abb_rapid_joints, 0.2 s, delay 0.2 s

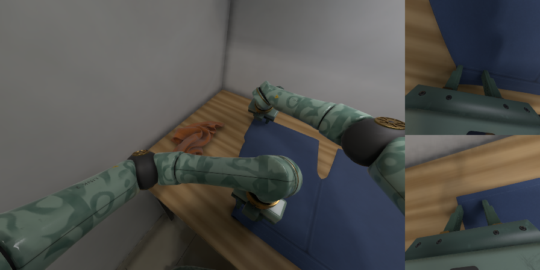R joints 93 14 -96 48 -144 79 -127, 744 -204 805, 44 -25 -86, -50 -86 -1, 45. L joints 69 -7 -80 100 109 -136 121, 334 -107 800, -1 -1 -100, -50 -86 1, 45. Torso joints 227. Base. Head 7 47. Camera 194 9 1259, 67 8 -74, 12 -99 0
T_ROB_R: MoveAbsJ [93.1,14.1,-95.5,48.5,-144.1,78.6,-127.5], vmax, fine, tool0;
T_ROB_R: g_MoveTo 45.0;
T_ROB_L: MoveAbsJ [68.8,-7.1,-80.5,100.5,109.0,-136.4,120.6], vmax, fine, tool0;
T_ROB_L: g_MoveTo 44.6;
Set_torso [226.8];
Set_base [0.0,0.0,0.0];
Set_head [6.9,47.5];

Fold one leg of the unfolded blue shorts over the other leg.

T_ROB_R: MoveAbsJ [92.9,14.0,-95.5,48.2,-144.1,78.3,-127.4], vmax, fine, tool0;
T_ROB_L: MoveAbsJ [68.4,-7.0,-80.5,100.2,108.4,-136.2,120.1], vmax, fine, tool0;
Set_base [0.1,0.1,0.0];
